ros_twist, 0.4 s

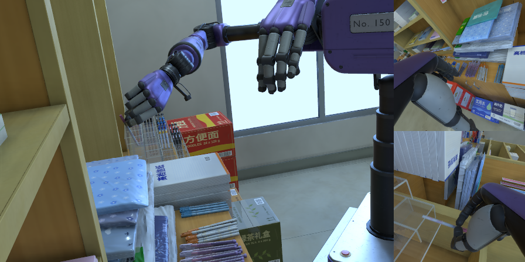R 819 -763 1004, 62 -62 -47, 71 71 0, 0, tips 28 67 197, 32 94 198, 11 79 109, -18 75 98, -39 73 89. L 751 -145 1180, 0 0 -100, -100 0 0, 168, tips 26 19 216, 37 -182 218, 7 -183 219, -22 -184 213, -49 -181 180. Camera 1871 400 1451, -75 -59 -32, -58 80 -12

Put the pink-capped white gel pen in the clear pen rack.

right_twist: {linear: {x: 0.002, y: 0.004, z: -0.112}, angular: {x: 0.04, y: 0.06, z: -0.01}}
right_gripper: {position: 0.000}
right_thumb: {thumb_x: 0.002, thumb_y: 0.008, thumb_z: -0.003}
right_index: {index_x: 0.002, index_y: -0.007, index_z: -0.002}
right_middle: {middle_x: 0.000, middle_y: 0.000, middle_z: 0.000}
right_ring: {ring_x: 0.000, ring_y: 0.000, ring_z: 0.000}
right_little: {little_x: 0.000, little_y: 0.000, little_z: 0.000}
left_twist: {linear: {x: 0.000, y: 0.000, z: 0.000}, angular: {x: 0.00, y: 0.00, z: 0.00}}
left_gripper: {position: 0.168}
left_thumb: {thumb_x: 0.000, thumb_y: 0.000, thumb_z: 0.000}
left_index: {index_x: 0.000, index_y: 0.000, index_z: 0.000}
left_middle: {middle_x: 0.000, middle_y: 0.000, middle_z: 0.000}
left_ring: {ring_x: 0.000, ring_y: 0.000, ring_z: 0.000}
left_little: {little_x: 0.000, little_y: 0.000, little_z: 0.000}
